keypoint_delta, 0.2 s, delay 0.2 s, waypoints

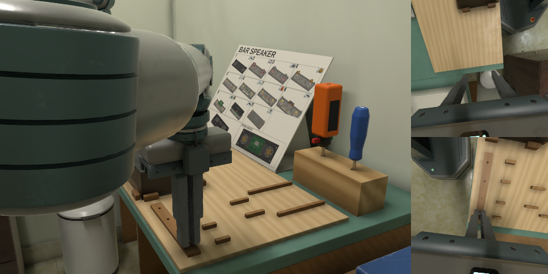R -29 334 529, 1 100 0, 89 0 45, 8. L -336 215 1332, 0 100 0, -90 0 -44, 70. Base. Camera 1167, 0 31 95, 100 1 0

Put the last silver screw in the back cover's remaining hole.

R501446502506499502492500495 L500500500499500501500501500 B500500500
